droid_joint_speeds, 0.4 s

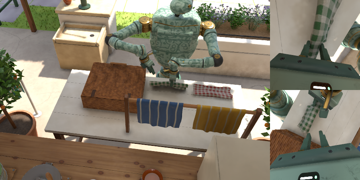R joints 88 52 -76 116 -106 91 81, 424 -141 227, 0 43 -90, 71 64 30, 28. L joints 87 16 -95 105 111 -102 33, 390 13 97, -1 0 -100, -100 -3 1, 32. Torso joints 360. Base. Camera 1771 -70 1474, -67 -10 -73, -14 99 0

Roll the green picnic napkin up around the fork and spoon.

[0.00, 0.00, 0.00, 0.00, 0.00, 0.00, 0.00, 0.74, 0.12, 0.07, 0.07, 0.07, 0.19, -0.12, 0.07, 0.75, 0.000, 0.000, 0.000, 0.000]
